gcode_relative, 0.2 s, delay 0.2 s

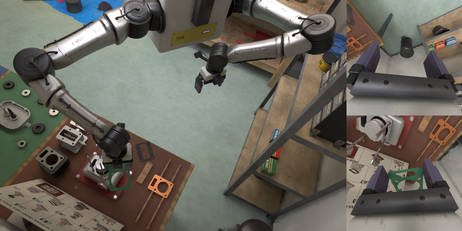R 408 -451 261, 1 0 -100, 30 95 0, 74. L 250 12 319, 0 0 -100, 0 100 0, 94. Base. Camera 774 -526 1164, -44 33 -84, 44 89 12

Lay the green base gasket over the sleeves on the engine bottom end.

T1 G91 G1 X-40.2 Y-29.9 Z17.4 A0.0 B0.0 C17.7 S71.0
